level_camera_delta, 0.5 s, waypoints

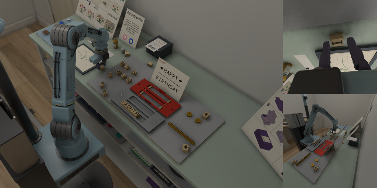R -217 1054 1191, 1 100 1, -67 1 -74, 34. Camera 1087, 0 74 67, 100 0 0

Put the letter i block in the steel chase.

R498508498500500500482
